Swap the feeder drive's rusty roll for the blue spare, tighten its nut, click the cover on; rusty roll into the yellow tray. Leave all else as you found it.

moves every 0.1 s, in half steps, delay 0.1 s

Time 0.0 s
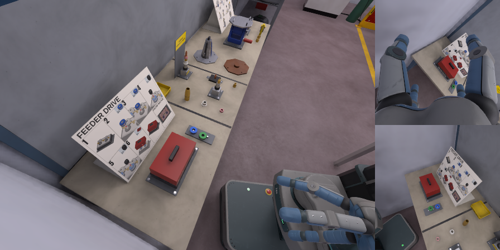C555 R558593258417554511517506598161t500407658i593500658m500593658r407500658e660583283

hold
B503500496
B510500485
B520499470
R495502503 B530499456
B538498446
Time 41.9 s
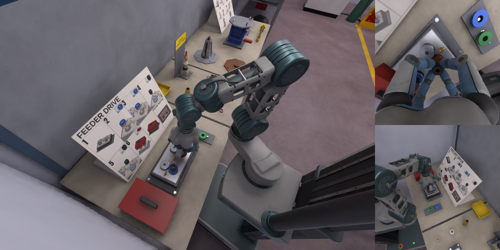C555 R506662335500600500592500462022t500480656i521500656m500520657r481500657e570567353

R517474468501530498500t500517491i471501481m499469481r530501481
R520484456501534498500t500520489i467501478m499466477r534501477
R525496447500536500500t500522487i464501474m499462474r537501474
R527500443500536500500t500524486i463501473m499461472r539501472
R527500443498536499500i463501473m499461472r539501472
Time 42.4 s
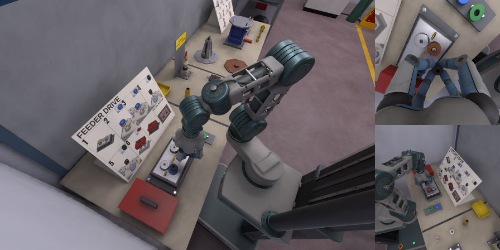C555 R511657326500600501579501439021t500480656i521500656m500520657r481500657e573567353

R527500443498536499500i463501473m499461472r539501472
R529500444498536499500
R529500444499536497500
R525512447499534497500
R524536453500530500500
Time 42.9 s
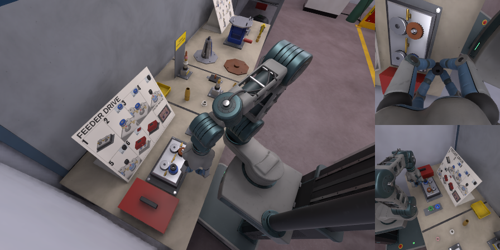C555 R518657311500600500555500417021t500480656i520500656m500520657r481500657e571567354

R517564466500522500500
R507586483
R501590496
R499576502498500499500e471506461
R501556503e482510471
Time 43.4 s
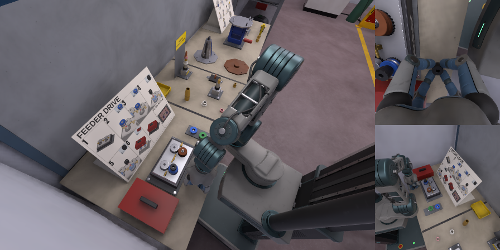C555 R522676304500600501542501409021t500480656i520500656m500520657r481500657e560567344

R503538503e489510482
R498520499
Rt500521489i465501476m499464475r536501475
Rt500515492i472501482m499471482r529501482
Ri473501483m499471483r529501483
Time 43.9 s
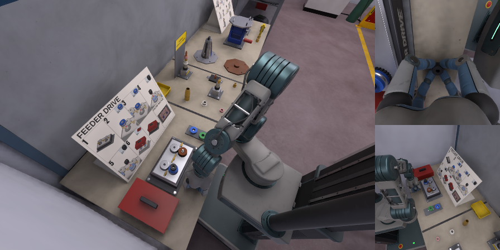C555 R522683304500600500542500409021t500480656i521500656m500520657r481500657e559568341

Ri472501482m499471482r529501482
Rt500512495i478501488m499478488r522501488
Rt500504498i492500496m500492496r508500496
Rt500499500i501500500m500501500r499500500
Rt500497500i503500500m500503500r497500500
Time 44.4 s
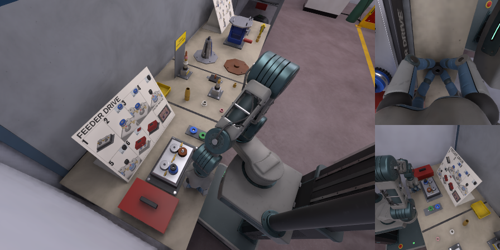C555 R522683304500600500542500409023t500479656i522500656m500521657r480500657e559568341

R498496499500502500500t500495500i505500500m500505500r495500500
R500480500500508500500t500493500i507500500m500508499r491500499
R500456500500514500500t500494501m500507500r493500500
R500430500500522500500t500497501i503500501m500504500
R499414502500528500500
